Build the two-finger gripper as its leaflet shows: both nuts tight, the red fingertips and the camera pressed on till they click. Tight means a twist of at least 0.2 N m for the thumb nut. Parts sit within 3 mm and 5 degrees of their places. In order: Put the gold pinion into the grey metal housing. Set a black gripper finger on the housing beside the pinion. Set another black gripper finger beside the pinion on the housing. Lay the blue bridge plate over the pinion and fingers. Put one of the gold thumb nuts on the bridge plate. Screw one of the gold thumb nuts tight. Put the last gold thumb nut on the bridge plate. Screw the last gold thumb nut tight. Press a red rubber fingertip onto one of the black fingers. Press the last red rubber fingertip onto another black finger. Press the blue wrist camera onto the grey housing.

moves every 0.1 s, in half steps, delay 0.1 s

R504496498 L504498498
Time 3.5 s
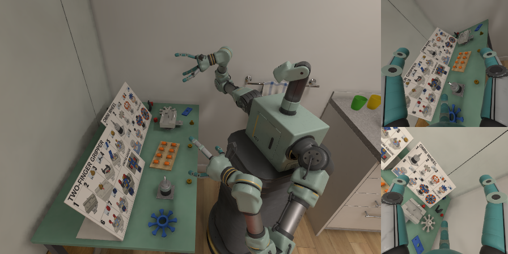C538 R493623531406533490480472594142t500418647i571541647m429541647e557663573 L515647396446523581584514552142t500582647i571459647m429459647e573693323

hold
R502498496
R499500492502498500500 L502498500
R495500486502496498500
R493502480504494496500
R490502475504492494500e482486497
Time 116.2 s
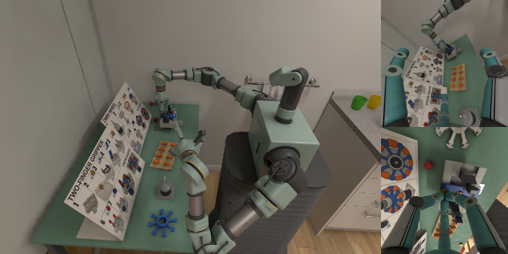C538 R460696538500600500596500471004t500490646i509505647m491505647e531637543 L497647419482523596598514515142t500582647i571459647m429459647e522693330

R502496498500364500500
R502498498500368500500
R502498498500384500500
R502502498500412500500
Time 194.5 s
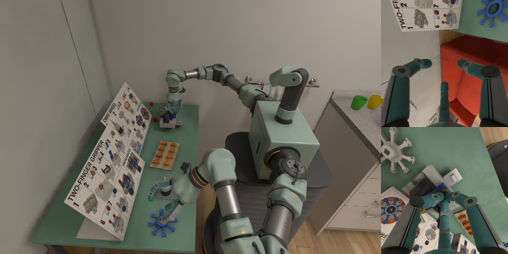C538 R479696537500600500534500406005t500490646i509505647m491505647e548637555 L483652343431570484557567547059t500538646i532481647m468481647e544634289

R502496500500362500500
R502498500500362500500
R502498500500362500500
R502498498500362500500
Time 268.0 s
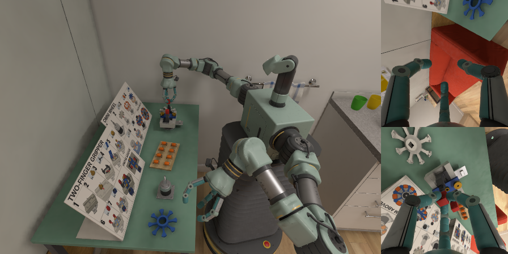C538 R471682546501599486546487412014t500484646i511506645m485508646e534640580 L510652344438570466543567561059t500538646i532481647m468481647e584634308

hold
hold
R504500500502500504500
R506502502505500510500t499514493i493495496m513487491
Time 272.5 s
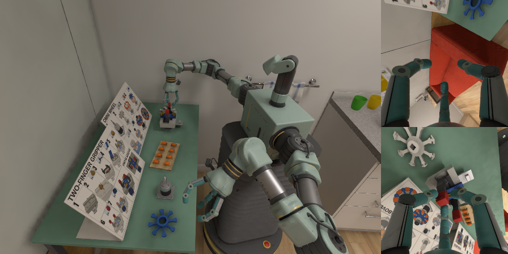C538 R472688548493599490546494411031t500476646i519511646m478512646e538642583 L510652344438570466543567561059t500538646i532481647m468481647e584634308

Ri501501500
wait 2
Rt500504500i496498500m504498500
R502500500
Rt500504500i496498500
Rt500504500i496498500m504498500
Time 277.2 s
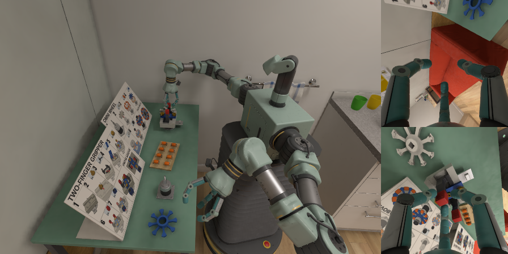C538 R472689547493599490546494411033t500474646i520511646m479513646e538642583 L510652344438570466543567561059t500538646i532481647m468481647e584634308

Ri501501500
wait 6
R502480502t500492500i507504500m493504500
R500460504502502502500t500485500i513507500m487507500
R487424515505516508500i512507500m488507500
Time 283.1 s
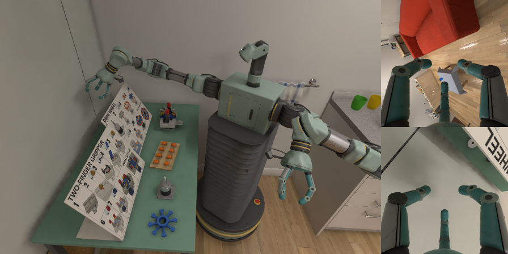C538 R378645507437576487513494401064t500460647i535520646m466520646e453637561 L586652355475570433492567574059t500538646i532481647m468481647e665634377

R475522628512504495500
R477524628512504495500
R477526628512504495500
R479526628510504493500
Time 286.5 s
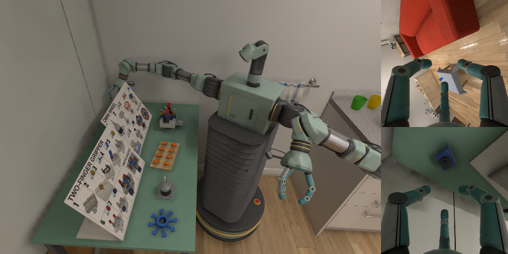C538 R377698576462590480514484402064t500460647i535520646m466520646e469649586 L586652355476570433492567574059t500538646i532481647m468481647e664634377

R539506519509502483500
R548514521511502479500
R545528519511502479500
R537540515509502481500
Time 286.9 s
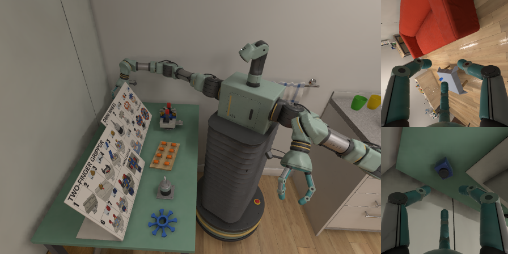C538 R383700579470594485512488401064t500460647i535520646m466520646e471648587 L586652355476570433492567574059t500538646i532481647m468481647e664634377

R525552510507502487500
R514558505505500492500
R506558500
R500554498500500498500
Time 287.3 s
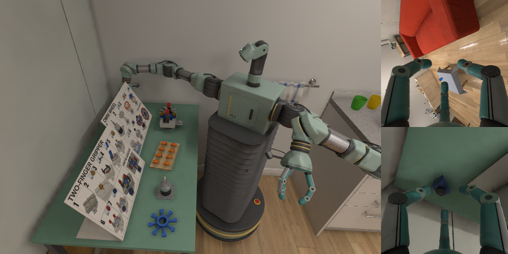C538 R388708582478597490510492401064t500460647i535520646m466520646e471648587 L586652355476570433492567574059t500538646i532481647m468481647e664634377

R498544498
R498534498
R500520498500500500500
R500510498
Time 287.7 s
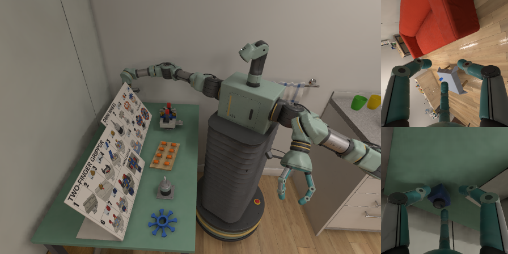C538 R387719581480597490510492401064t500460647i535520646m466520646e469649585 L586652355476570433492567574059t500538646i532481647m468481647e664634377

hold
R502498500
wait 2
Rt500505500i496498500m504498500
hold
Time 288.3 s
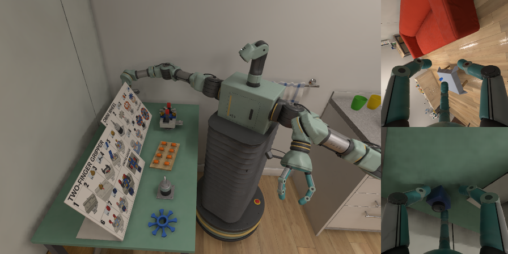C538 R387720581480598490510492401064t500460647i535520646m466520646e468649584 L586652355476570433492567574059t500538646i532481647m468481647e664634377

Rt500505500i496498500m504498500
Rt500506500i496498500m504497500
Rt500505500i496497500m504497500
Rt500501500i496497500m504497500
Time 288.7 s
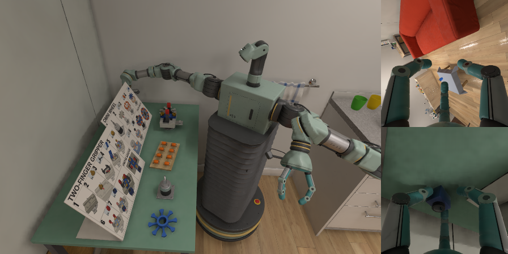C538 R387720581480598490510492401055t500465647i531518646m469518646e468649584 L586652355476570433492567574059t500538646i532481647m468481647e664634377

Ri496498500m499500500
Ri496498500m499500500
Ri496498500
Ri496498500
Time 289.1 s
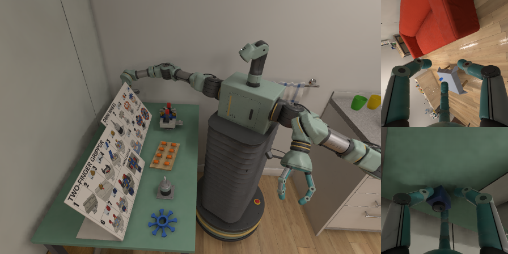C538 R387720581480598490510492401049t500466647i526515646m470518647e468649584 L586652355476570433492567574059t500538646i532481647m468481647e664634377

Ri496498500
Ri496498500
Ri496498500
Ri496497500
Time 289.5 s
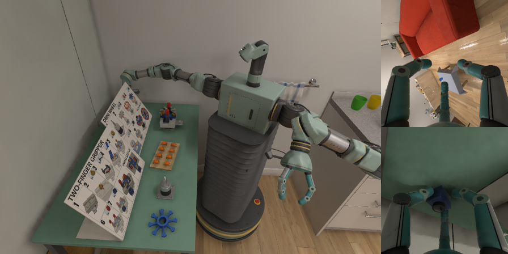C538 R387720581480598490510492401046t500467647i521513646m470518647e468649584 L586652355476570433492567574059t500538646i532481647m468481647e664634377

Ri496497500
Ri496497500
Ri496498500
Ri496498500
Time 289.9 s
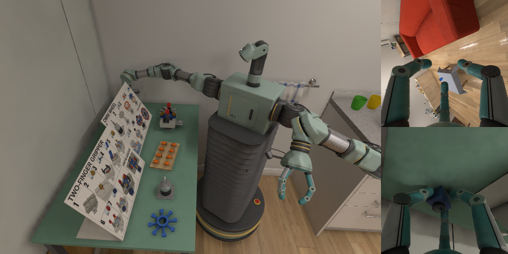C538 R387720581480598490510492401043t500467647i517510647m470518647e468649584 L586652355476570433492567574059t500538646i532481647m468481647e664634377

Ri496498500
Ri496498500
Ri496497500
Ri495497500
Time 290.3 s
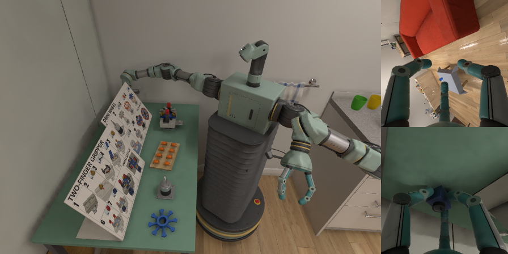C538 R387720581480598490510492401039t500467647i512507647m470518647e468649584 L586652355476570433492567574059t500538646i532481647m468481647e664634377

Ri495497500
Rt500501500i499500500m501499500
Rt500506498i495497497m507496498
Rt500509497i492495494m511493496
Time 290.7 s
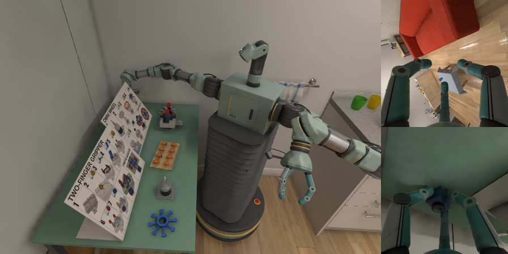C538 R387720581480598490510492401037t500467647i509505647m469518647e468649584 L586652355476570433492567574059t500538646i532481647m468481647e664634377

Rt500511497i490494493m513492496
hold
Rt500510497
Ri490494494m512492496
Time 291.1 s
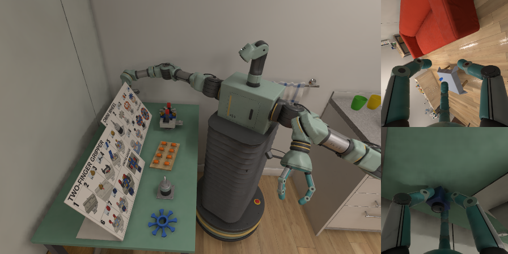C538 R387720581480598490510492401033t500469646i508504646m472517646e468649584 L586652355476570433492567574059t500538646i532481647m468481647e664634377

Rt500510497
hold
Rt500511496m513491495
Ri489494493
R502492500
R502488500t500512496m513490495
R502476502i488493492e504504502
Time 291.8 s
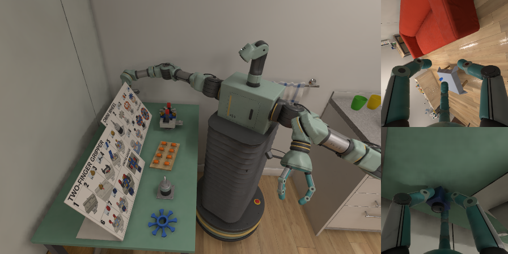C538 R387720581480598490510492401032t500469646i507504646m472517646e468649584 L586652355476570433492567574059t500538646i532481647m468481647e664634377

R502462502m514490494
R500448504500500502500
R498436504502500504500t500513496i487492492m516489494
R496424506502500506500m515489494
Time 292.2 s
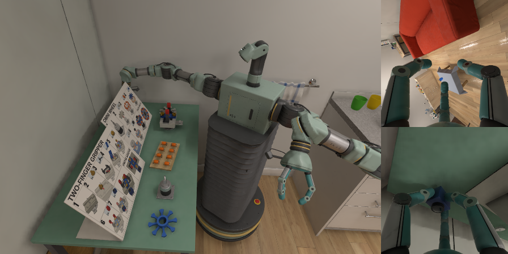C538 R387715581480597490510492401032t500469646i507504645m472517646e469649585 L586652355476570433492567574059t500538646i532481647m468481647e664634377

R493410509503500508500
R489398513503498510500
R485386515505498512500
R481378513507498514500
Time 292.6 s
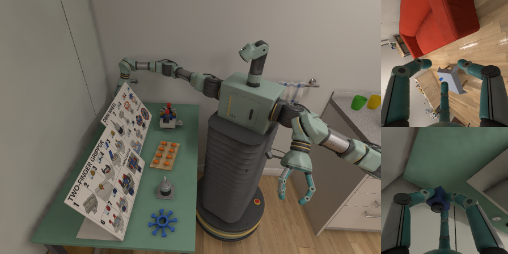C538 R385698583475596492511494401032t500469646i507504645m472516646e470646586 L586652355476570433492567574059t500538646i532481647m468481647e665634377

R479374510509498515500e487478485
R478372502509496517500e480480477
R479370491511494517500
R482370475515492517500
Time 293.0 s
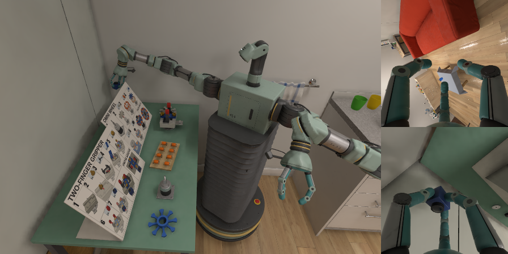C538 R380675585466594496513500401032t500469646i507504645m472516646e468641584 L586652355476570433492567574059t500538646i532481647m468481647e664634377

R487374453519490517500
R493390436519488515500t500514495i488493492m515489494e478478468
R501416430517486513500e484482477
R507438431515486509500e493484484
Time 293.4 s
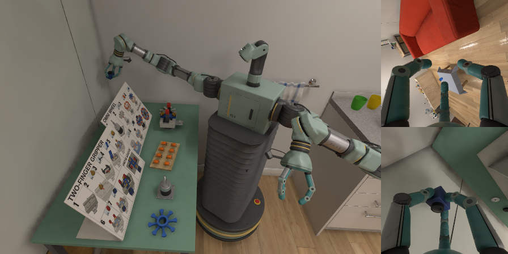C538 R377654576457590503519512403032t500469646i507504645m472516646e463637579 L586652355476570433492567574059t500538646i532481647m468481647e664634377

R513450427515482509500e497486490
R521450406517478511500e504482498
R530452386519472515500e508474503
R537456371519466517500e513464507
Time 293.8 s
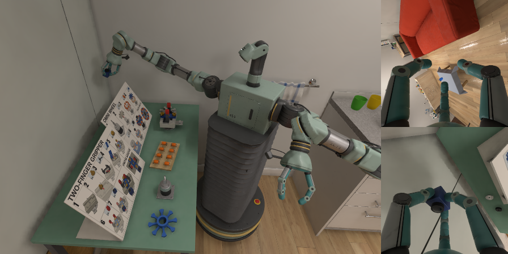C538 R379645562451587507529524407032t500469646i507504645m472516646e463634577 L586652355476570433492567574059t500538646i532481647m468481647e664634377

R543464369519464519500e513460507
R549474370517462519500e514450505
R553482370515460517500e514446501
R555490372513458515500e505458492
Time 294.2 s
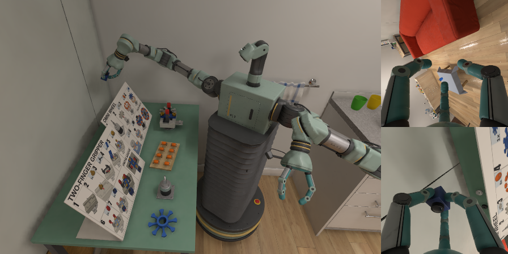C538 R386639538440580506544539419032t500469646i507504645m472516646e465627578 L586652355476570433492567574059t500538646i532481647m468481647e664634377

R559496371513458513500
R561504375511458511500
R565512377511458509500i489493493m514488494
R568516381508460505500
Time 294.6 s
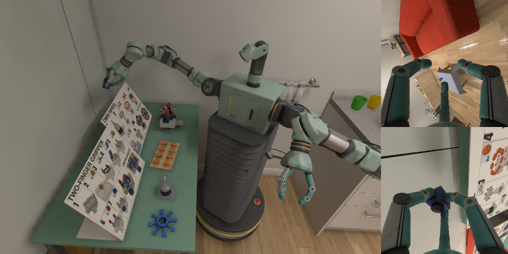C538 R396640514434575497559550437032t500469646i507504645m472516646e465620576 L586652355476570433492567574059t500538646i532481647m468481647e664634377

R570522385508460503500
R572526387506460500500
R574532388506460498500
R574536390506462496500
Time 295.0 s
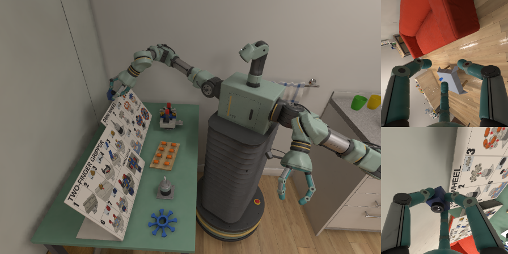C538 R407644495434574487570554454032t500469646i507504646m472516646e462615570 L586652355476570433492567574059t500538646i532481647m468481647e664634377

R573540398506464494500
R566536413503468492500
R553530434501474492500
R537518455500482494500
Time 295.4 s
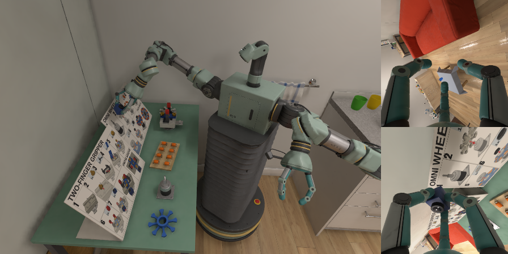C538 R421652474442577475581553475032t500469646i507504646m472516646e460608561 L586652355476571433492567574059t500538646i532481647m468481647e664634377

R522510474500490496500
R511502489
hold
R500496502498498500500
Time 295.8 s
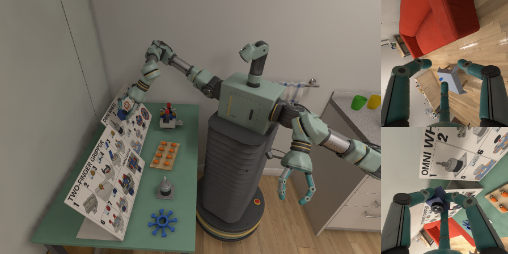C538 R425655469445579472584551480032t500469646i507504646m472516646e459606557 L586652355476570433492567574059t500538646i532481647m468481647e664634377

R500496502
hold
B500501499
B501504494
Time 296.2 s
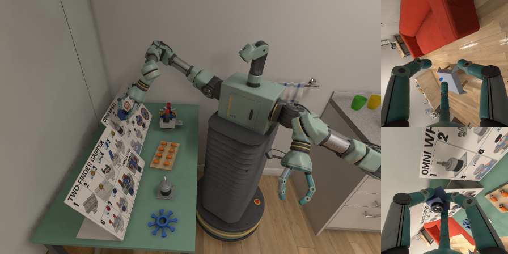C538 R425655469446579471584551480032t500469646i507504646m472516646e459607557 L586652355476570433492567574059t500538646i532481647m468481647e664634377

B502509484
B504515473
Ri490493494m515488494 B505520463
B506526454
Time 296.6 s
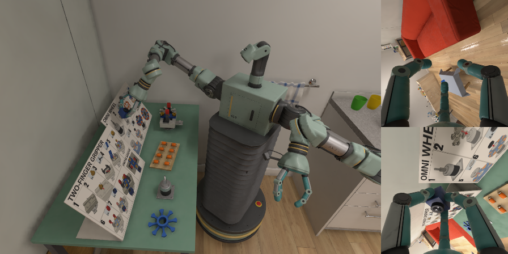C538 R426655474445579473583550477032t500469646i507504646m472516646e463607559 L582652353473570434495567574059t500538646i532481647m468481647e662634371

B508531445
B510535437
B511539430
B512542425
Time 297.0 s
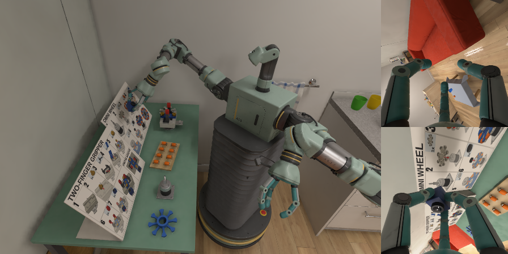C538 R432654488441579482579551465032t500469646i507504646m472516646e481607567 L569652345463570439506567574059t500538646i532481647m468481647e650634352

B513544420
B513546417
B513547415
B514548414
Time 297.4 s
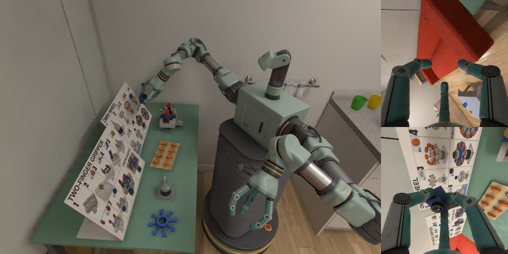C538 R446655509438579497567551446032t500469646i507504646m472516646e510607573 L542652337449571450524567570059t500538646i532481647m468481647e626634326

B514547415
B514546417
B513544421
B512541425
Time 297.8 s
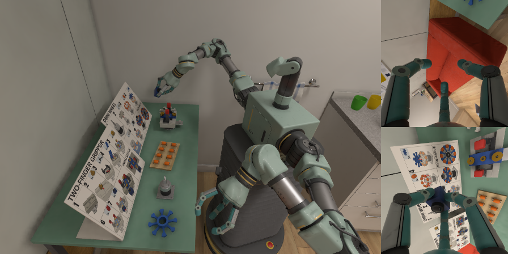C538 R464654525439579512552551432032t500469646i507504646m472516646e542607573 L516652335439571464540567562059t500538646i532481647m468481647e595634304

B510538432
B509534439
B508530447
B507524455
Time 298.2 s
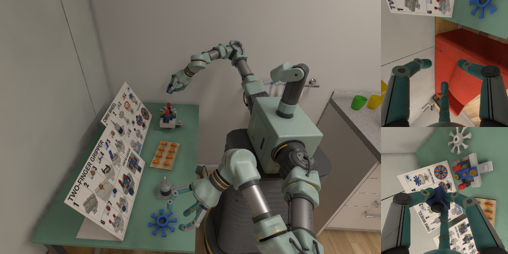C538 R479654534442579522540551424032t500469646i507504646m472516646e567607566 L498652337434571475550567555059t500538646i532481647m468481647e566634293

B505519465
B503514476
Rt499515494i491494494 B501508487
hold
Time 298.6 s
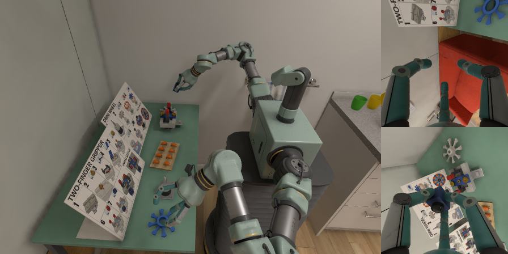C538 R489654538445579528531551420032t500469646i507504646m472516646e580607561 L486652341431571482556567549059t500538646i532481647m468481647e550634289

hold
hold
hold
hold
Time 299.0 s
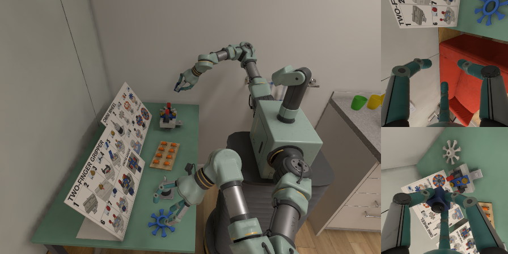C538 R490655539445579528531551420032t500469646i507504646m472516646e581607561 L487652341431570483556567549059t500538646i532481647m468481647e549634289

hold
hold
hold
hold
hold
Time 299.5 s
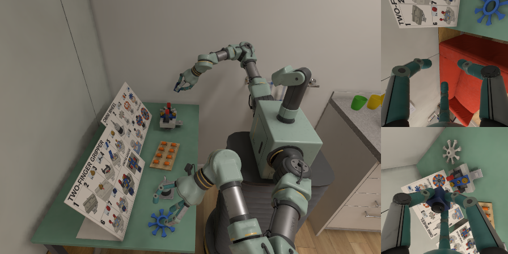C538 R490654538445579529531551420032t500469646i507504646m472516646e581607561 L487652341431570483556567549059t500538646i532481647m468481647e549634289

R504510498498500498500
R508526497494498494500
R512556497483498485500
R516580499472496476500
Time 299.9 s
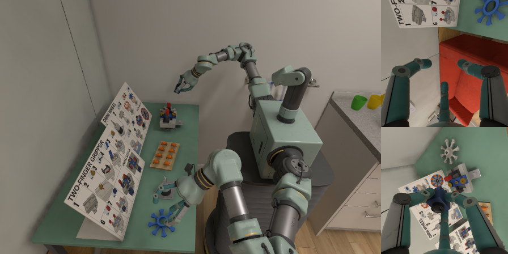C538 R490658538447581526533548419032t500469646i507504646m472516646e581608561 L487652341431570483556567549059t500538646i532481647m468481647e549634289

R518598499464496469500
R518604499461494465500t499514495m515487493
R516604499459494465500
R512604497461494465500
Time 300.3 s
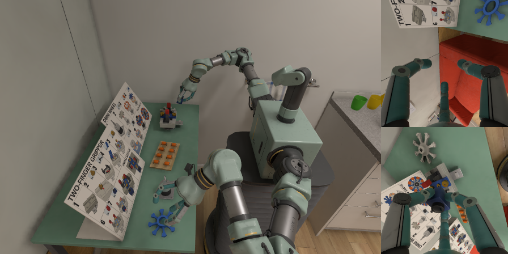C538 R493673537461592509541526413032t500469646i507504646m472516646e579615563 L487652341431570483556567549059t500538646i532481647m468481647e549634289

R506604498468496470500
R502602498476498478500
R498590498e460530497
R494572498494500496500
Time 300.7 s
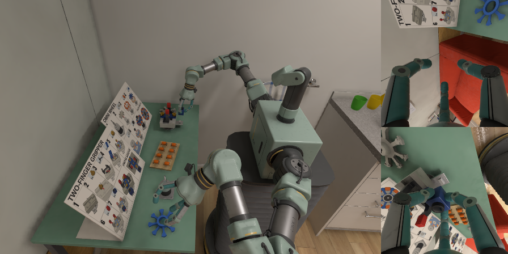C538 R494696537481597487546497411032t500469646i507504646m472516646e572620563 L486652341431570483556567549059t500538646i532481647m468481647e549634289

R494548498
R496528500500500500500
R500512500
hold
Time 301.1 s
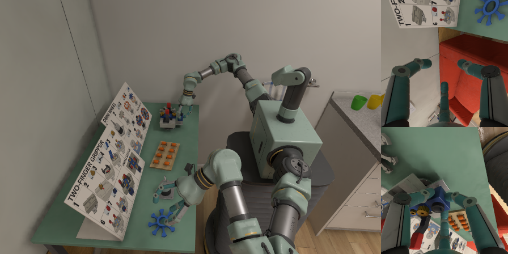C538 R493705537482597486546495411032t500469646i507504646m472516646e568624563 L487652341431570483556567549059t500538646i532481647m468481647e549634289

hold
Rt499514495i492494495
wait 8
R502496500
hold
hold
R500498500
R498502500500500496500
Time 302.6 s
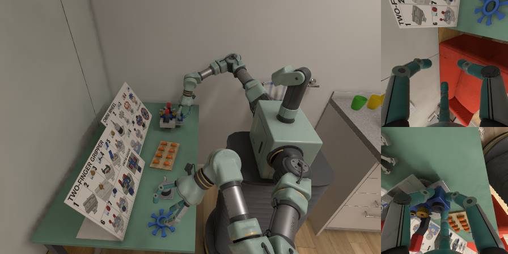C538 R493705537482597486546495411032t500469646i507504646m472516646e568624563 L487652341431570483556567549059t500538646i532481647m468481647e549634289

R494504500498500494500
R496506498
R498508500
R502510500
